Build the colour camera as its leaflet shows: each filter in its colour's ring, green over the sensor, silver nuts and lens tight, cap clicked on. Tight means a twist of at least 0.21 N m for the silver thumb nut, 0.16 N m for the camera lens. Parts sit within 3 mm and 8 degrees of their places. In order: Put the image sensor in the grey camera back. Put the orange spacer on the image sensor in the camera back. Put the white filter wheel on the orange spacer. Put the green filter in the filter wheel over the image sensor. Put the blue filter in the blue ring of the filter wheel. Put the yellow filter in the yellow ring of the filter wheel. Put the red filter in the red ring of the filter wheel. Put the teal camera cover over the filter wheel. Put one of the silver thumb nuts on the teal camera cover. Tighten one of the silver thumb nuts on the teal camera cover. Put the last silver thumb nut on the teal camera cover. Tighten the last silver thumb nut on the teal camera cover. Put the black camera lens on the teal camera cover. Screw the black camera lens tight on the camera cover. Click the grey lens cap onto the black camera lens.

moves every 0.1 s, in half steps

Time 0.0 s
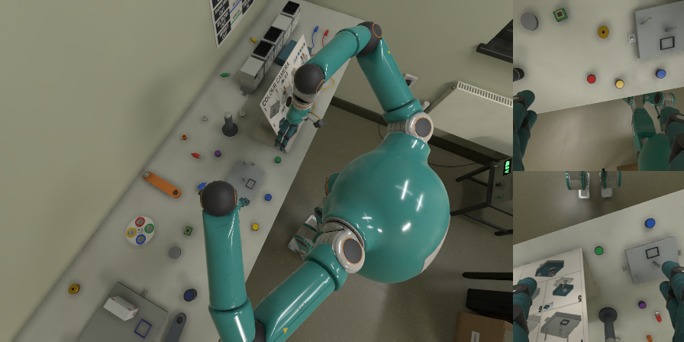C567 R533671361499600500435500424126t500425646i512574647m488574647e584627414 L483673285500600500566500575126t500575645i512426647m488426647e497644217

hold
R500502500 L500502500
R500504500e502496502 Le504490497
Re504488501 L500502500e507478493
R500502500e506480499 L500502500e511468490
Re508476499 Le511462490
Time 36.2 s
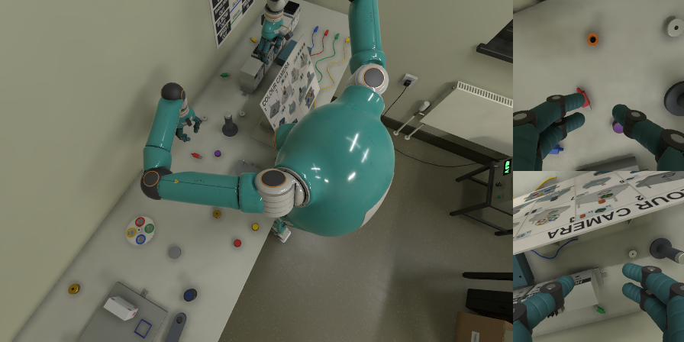C567 R515665441500600500435500424050t500466646i512533647m488533647e585618464 L434712381500600499574500568028t500523646i512478646m488478646e434658308

hold
hold
L480520517500514500500
L460542533500530500500
L445562545500542500500
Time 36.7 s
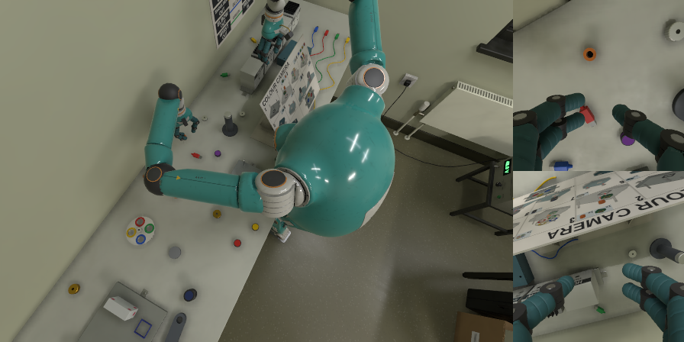C567 R515665441500600500435500424050t500466646i512533647m488533647e585618464 L428718386500600499583500556028t500523646i512478646m488478646e434660311

L438572552502548500500
L453568540502538502500
L473554522502524502500
L487530508
L496510503500504502500
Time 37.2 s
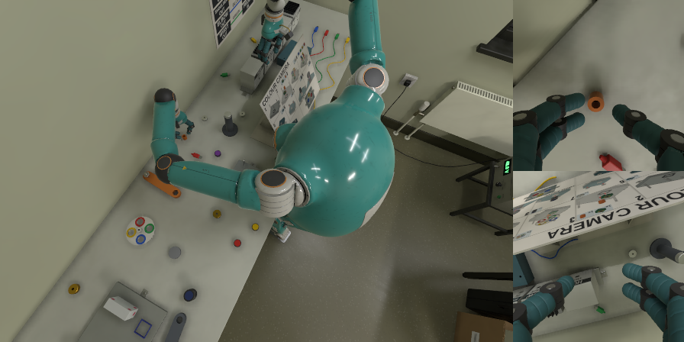C567 R515664441500600500435500424050t500466646i512533647m488533647e585618464 L419732394500600500594500533028t500523646i512478646m488478646e438667322

L500502500
hold
L500502500500498500500
L500514500
L502526498
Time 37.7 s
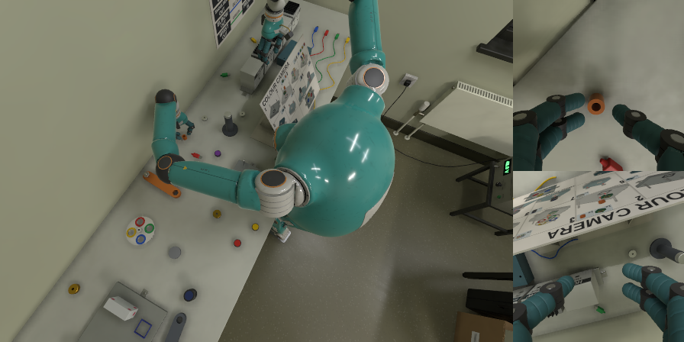C567 R515665441500600500435500424050t500466646i512533647m488533647e585618464 L419734393500600500594500533028t500523646i512478646m488478646e438667322

L502526498
L500518500
L500510502
L500504500
hold
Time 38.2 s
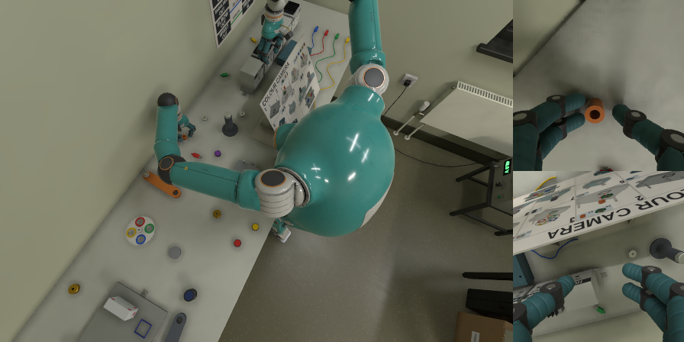C567 R515665441500600500435500424050t500466646i512533647m488533647e585618464 L419738393500600500594500533028t500523646i512478646m488478646e439670322

Lt500495500i500503500m500504500
Lt500489500i500511500m500511500
Lt500497499i500502500m500502500
Lt500497500i500501500m500502500
Lt500496500i500505500m500505500
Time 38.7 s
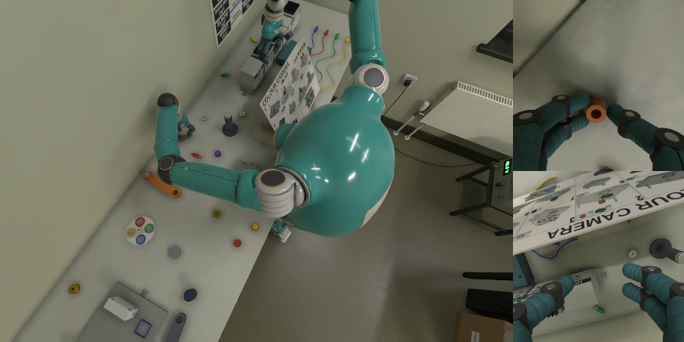C567 R515665441500600500435500424050t500466646i512533647m488533647e585618464 L419738393500600500594500533016t500517645i512483646m488483647e439670322

Lt500496500i500504500m500505500
Lt500496500i500505500m500505500
Lt500497498i500501499m500501499
Lt500492497i500504498m500504498
Lt500489495i500507497m500507497
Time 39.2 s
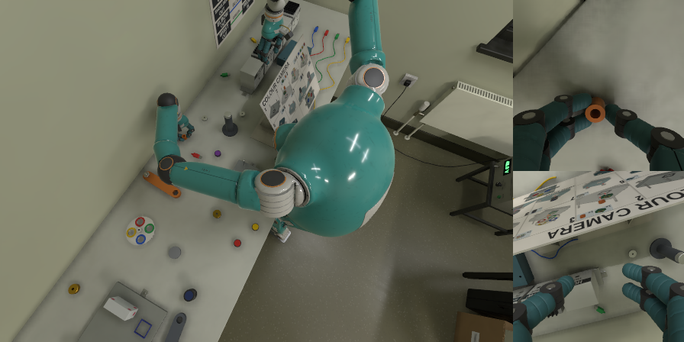C567 R515665441500600500435500424050t500466646i512533647m488533647e585618464 L419738393500600500594500533010t500513645i512485647m488487646e439670322

Li500508497
Li500509497m500507497
Li500510497
hold
Lm500506498
